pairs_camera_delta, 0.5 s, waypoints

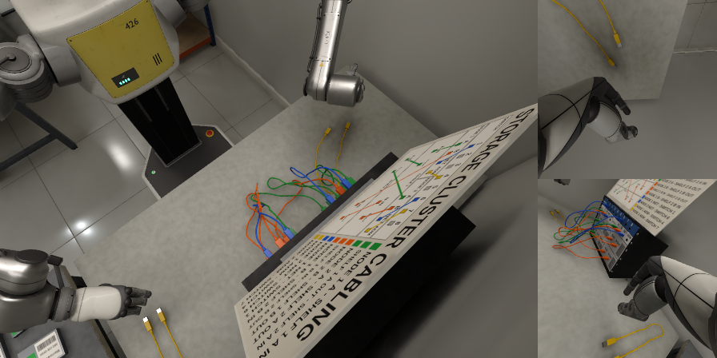R -319 286 695, 26 33 91, 97 -5 -25, 8, tips 16 34 134, 17 68 135, 7 47 80, -11 43 71. L 275 -340 904, 35 -83 44, -22 -53 -82, 14, tips 15 -29 134, 17 -72 135, 7 -47 80, -11 -44 71. Base. Camera 941, -1 -38 -93

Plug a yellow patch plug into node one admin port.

R: position x=+0 y=+0 z=+0 grip=+1 thumb thumb_x=-1 thumb_y=-1 thumb_z=+0 index index_x=+0 index_y=+1 index_z=+0 middle middle_x=+0 middle_y=+1 middle_z=+0 ring ring_x=+0 ring_y=+0 ring_z=-2 | L: position x=-33 y=+35 z=-5 rotation rx=-23.8 ry=+24.2 rz=-20.8 grip=-1 thumb thumb_x=+0 thumb_y=-1 thumb_z=+0 index index_x=+0 index_y=+1 index_z=+0 middle middle_x=+0 middle_y=+0 middle_z=+0 ring ring_x=+0 ring_y=+0 ring_z=+0 | base forward=+0 left=-1 turn_left=+0.0
